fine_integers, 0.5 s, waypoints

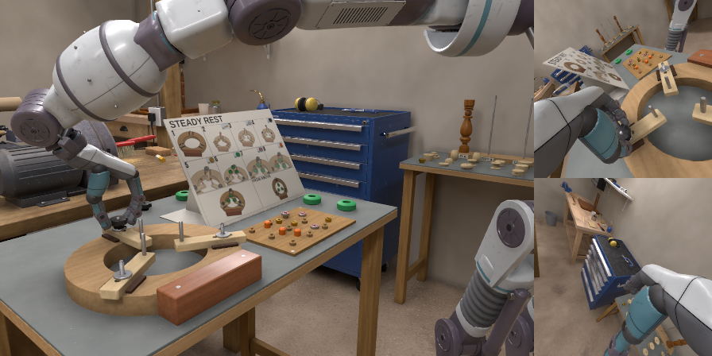R 599 54 572, 0 0 -100, 100 0 0, 119, tips 21 -14 152, 30 130 154, 6 130 155. L -34 936 78, 3 1 -100, -70 72 -1, 30, tips 20 -32 153, 33 -82 154, 9 -83 154. Base. Camera -887 663 373, 97 -5 -24, -5 -100 0
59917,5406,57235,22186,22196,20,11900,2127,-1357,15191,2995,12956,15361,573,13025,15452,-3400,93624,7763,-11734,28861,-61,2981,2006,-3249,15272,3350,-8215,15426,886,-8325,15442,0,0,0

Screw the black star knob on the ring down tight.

59891,5336,57299,22217,22211,-4,11900,2125,-1353,15192,2996,12954,15362,572,13023,15453,-3466,93689,7794,-5982,30776,43,3322,2087,-3088,15228,3378,-8449,15463,876,-8538,15484,5,0,4
